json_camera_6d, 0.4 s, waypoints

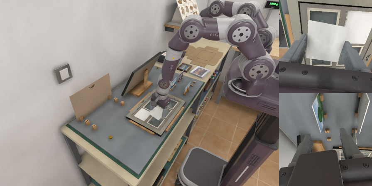R 274 -239 1306, -34 80 49, 80 52 -30, 62. L 107 110 953, -8 76 64, -74 -47 47, 75. Base. Camera 758, 0 -79 -62
{"right": {"position": [0.274, -0.239, 1.306], "rotation": [0.496, -0.283, 0.821, 0.797, 0.524, -0.302], "gripper": 0.062}, "left": {"position": [0.107, 0.110, 0.953], "rotation": [-0.666, 0.438, -0.604, -0.742, -0.475, 0.474], "gripper": 0.075}, "base": [0.000, 0.000, 0.000]}

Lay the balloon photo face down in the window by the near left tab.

{"right": {"position": [0.274, -0.238, 1.305], "rotation": [0.499, -0.285, 0.818, 0.796, 0.524, -0.303], "gripper": 0.062}, "left": {"position": [0.096, 0.138, 0.954], "rotation": [-0.582, 0.504, -0.638, -0.813, -0.362, 0.456], "gripper": 0.073}, "base": [0.000, 0.000, 0.000]}
